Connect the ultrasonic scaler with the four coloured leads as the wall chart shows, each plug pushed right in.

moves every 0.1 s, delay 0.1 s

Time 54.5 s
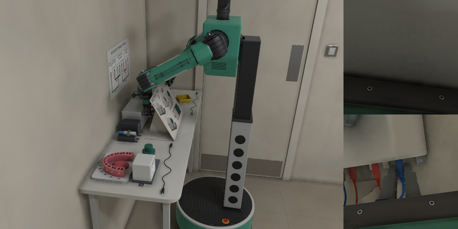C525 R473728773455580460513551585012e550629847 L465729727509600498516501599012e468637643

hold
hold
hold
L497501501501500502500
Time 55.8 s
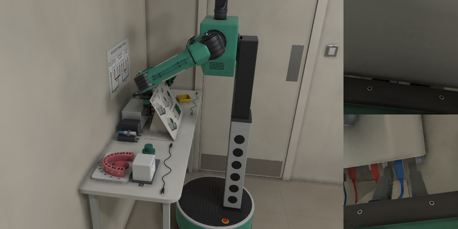C525 R473728773455579459513551585025e552629847 L466729727507600499517500599025e468637642

R506487503 L503482498500500498500
R509480507500502498500 L504472499500500497500
R512476509500504496500 L504463500500499497500
R513478509500506492500 L501455502500499498500
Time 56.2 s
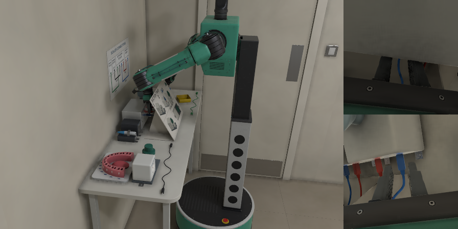C525 R475722775455580460516551585025e554626850 L467719727510599499517499599025e466634640

R512484508499508488503 L499450503500500498503e489475499
R511488507499509487500 L498446505500499499500e488472501
R511489507499509487500 L500445507500498500500e490474501
R512488507499509486500 L505446511501494501500e492477504
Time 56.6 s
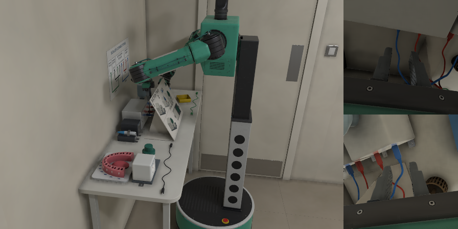C525 R480716779465587464535547581028e556618853 L466697729512599499515499599028e461624638

R512487506499509487500 L509448514502489502500e493478507
R511489505500509488500 L514450517503486503500
R509491505500507490500 L517452519503484504500
R507493503500505492500 L523459518502482503500
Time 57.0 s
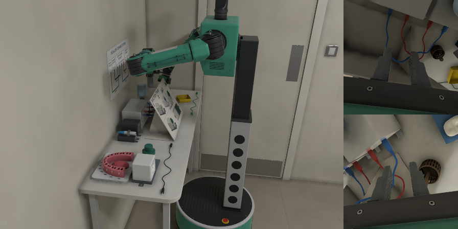C525 R484711782476591467551541575028e557614854 L469678734509600503501497600028e458614640

R504495502500504495500 L529467514501481502500
R502497500 L538481509500481502500
R501498499500500499500 L546495505500481501500
L550509501499482500500
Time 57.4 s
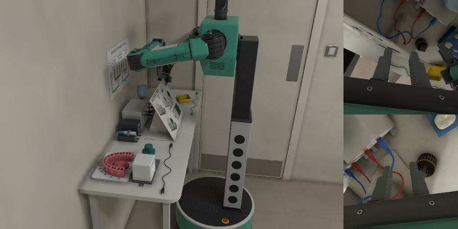C525 R486709784482593467559537572028e557613855 L484664741502600506470494595028e458610647

R501499498 L550517499498482499500
L548525500498482499500
L545530503499481499500
L541535505500481498500e515529520
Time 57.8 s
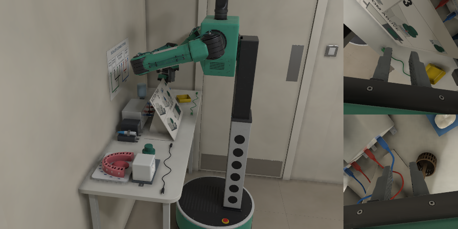C525 R486709783482593467559537572028e557613855 L505672742501600504445497584028e461618656

L536539507500481498503
L531542508500481499500
L529545509501481499500
L527545510501481499500
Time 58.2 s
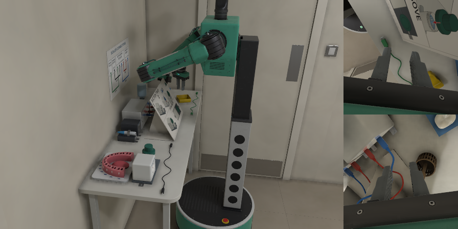C525 R486709784482593467559537572028e557613855 L519688744502600504426499567031e469632664

L527546511501481499500
L526546511501481500500
L526546510501481499500
L525542510502482499500
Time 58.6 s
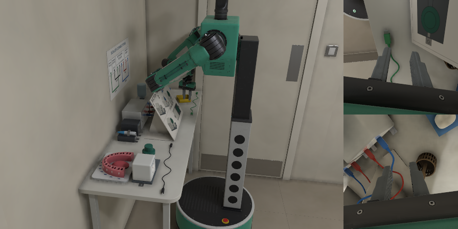C525 R486709784482593467559537572028e557613855 L532711750501600505408499540031e480647668

L522538509502484500500
L517529506501488500500
L512519503501492500500
L506509501501496500500
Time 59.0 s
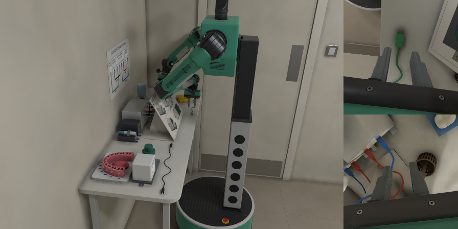C525 R486709784482593467559537572028e557613855 L540725753501600506402499521031e492659670

L502502500
hold
hold
R501499499 L500505500
L500512501500500499500e502500502
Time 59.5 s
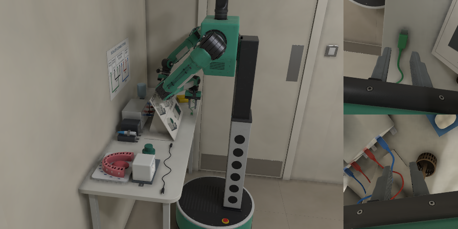C525 R486709783482593467559537572028e557613855 L541727754500600507401499517031e494661670

L500518501
L499521502501499500500
L500519501
L501513500
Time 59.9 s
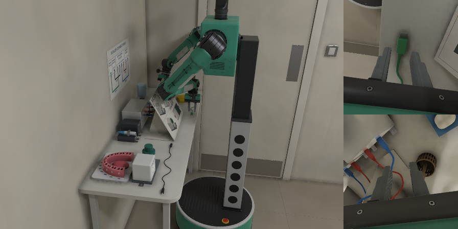C525 R486709784482593467559537572028e557613855 L541733755501600507401500517031e496662671

L501506499
hold
L500500499
L500499499500500500469
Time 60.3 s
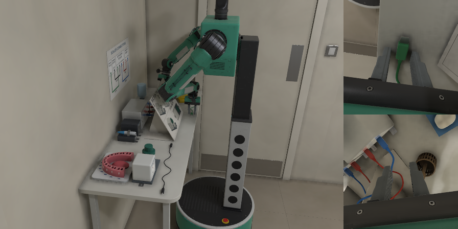C525 R486709784482593467559537572028e557613855 L541738755501600508401500516031e498663671

L501499499
hold
hold
hold
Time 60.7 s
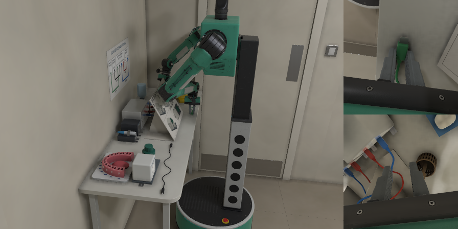C525 R486709784482593467559537572028e557613855 L541738755501600508401500516015e498663671

hold
R505499498501501500500 L499495494
R510499498502503499500 L498491487
R515500497503504498500 L497487479501501500500
R520500496504505497500 L496486473
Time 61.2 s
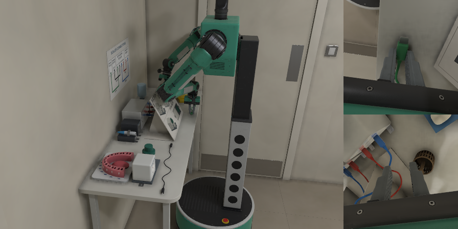C525 R489710783483594469561535571028e558613855 L540736752501600508401500516015e496663668

R527500494505507496500 L495488469e484494476
R532501494506508495500 L495492467e485494475
R534501494507508495500 L496496467
R536501494507509494500 L497498466
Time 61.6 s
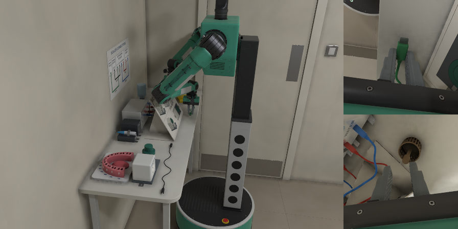C525 R501710781486597478570525567028e561613855 L537732739501600509401500517015e489661657

R537502493507510494500e503503501 L496499466
R537502491507509495500 L495499466
R536502489506509496500 L495499466
R536502488506510496500 L496499465
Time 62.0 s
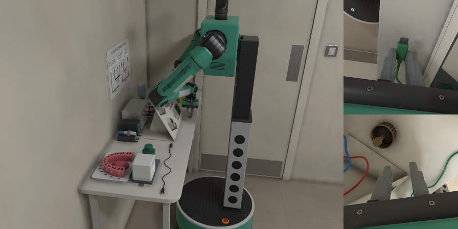C525 R516711778492599490580512558028e563615855 L535731724501600509401500517015e485660644

R535503487506509497500 L496500465e493492470
R535503485506509498500 L496500465e494491470
R533503485506509499500 L495499466500499500500e496491469
R530503484505508499500 L495499466e497490468
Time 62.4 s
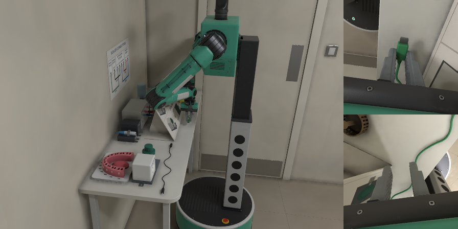C525 R531712772496600499588504547028e563621853 L532731710501600509401500517015e483657631

R526503486504507500500 L496499466e498490468
R521503488504506500500 L496499467e499490469
R516502492503505500500 L498499473e499491475
R511500494 L498499480
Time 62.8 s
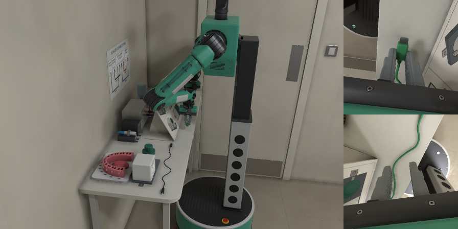C525 R541713767497600506593501538028e562629850 L530731696501600509401500516015e482653617

R506500497501501500500 L499499489
L500500496
hold
hold
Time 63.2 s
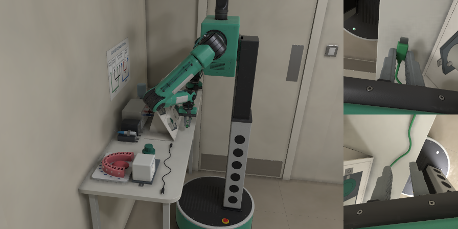C525 R543714766497600507593501536028e562632849 L529731692501600509401500516015e481651611

R501499499
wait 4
B500504501
B500516503
L500500498 B500532506
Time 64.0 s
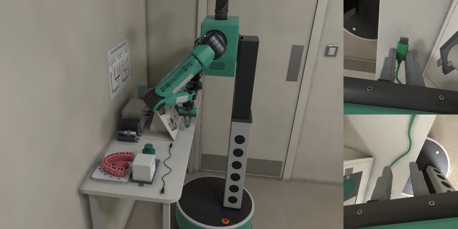C525 R543714765497600507593501536028e562632848 L529731692501600508401500516015e482651611

B500545509
B500550511
B499549510
B499540508
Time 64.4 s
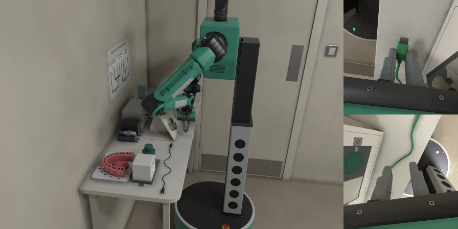C525 R538713747497600507592500538028e554633830 L526731673501600509401500513015e480651591

B500526505
R502501506499500500500
hold
hold
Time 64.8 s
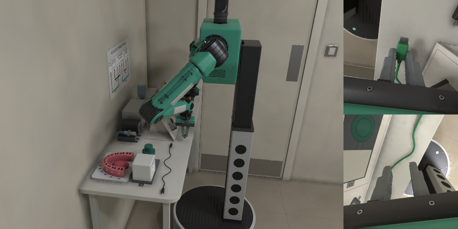C525 R535713734497600507592500540028e551631819 L524731660501600509401500512015e480651578

hold
hold
R501498495
hold
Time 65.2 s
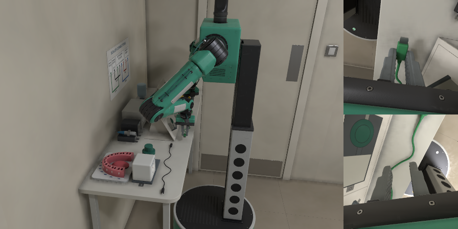C525 R535714735497600506592500540028e550632819 L524731661501600508401500512015e480651578

hold
hold
hold
R504500497499501499500
